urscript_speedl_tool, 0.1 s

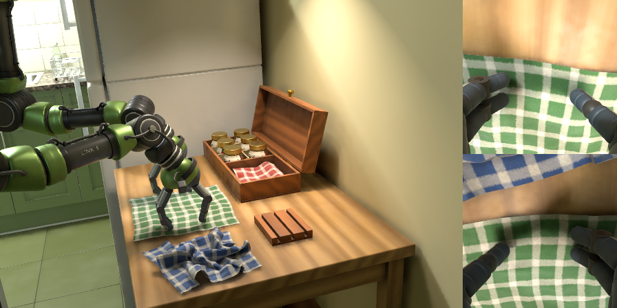R -143 496 981, 0 100 0, -97 0 -25, 62, tips 0 -40 146, 12 39 147, -12 39 147. L -191 496 1167, -1 100 0, 97 1 26, 62, tips 0 40 146, 12 -39 147, -12 -39 146. Base. Camera 522, -2 33 94, 100 7 0

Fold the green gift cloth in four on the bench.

speedl(in_tool([0.000, 0.000, 0.020, 0.00, 0.00, 0.00]), a=5) # right
rq_move(128) # right
set_thumb([0.000, 0.000, 0.000]) # right
set_index([0.000, 0.000, 0.000]) # right
set_middle([0.000, 0.000, 0.000]) # right
speedl(in_tool([0.000, 0.000, 0.020, 0.00, 0.00, 0.00]), a=5) # left
rq_move(128) # left
set_thumb([0.000, 0.000, 0.000]) # left
set_index([0.000, 0.000, 0.000]) # left
set_middle([0.000, 0.000, 0.000]) # left
set_base([0.000, 0.000, 0.00])
